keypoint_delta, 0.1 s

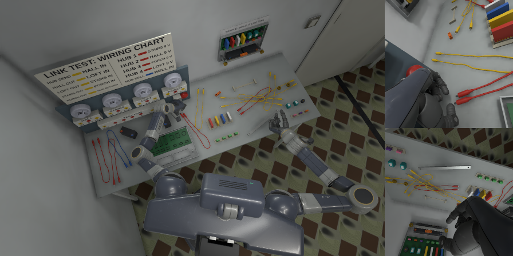R 416 1150 512, -1 0 100, -26 97 0, 16, tips 15 25 124, 15 68 125, 6 44 74, -10 40 66, -21 39 59. L -121 1429 656, 0 100 0, -67 0 -74, 10, tips 18 -29 106, 18 -64 107, 6 -44 74, -10 -40 66, -22 -39 59. Base. Camera 1474, -3 93 36, 100 3 0

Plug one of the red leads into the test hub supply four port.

R500500500t500500500i501501500m500500500r500500500l500500500 L500503500t500500500i500500500m500500500r500500499l500500500 B500500500
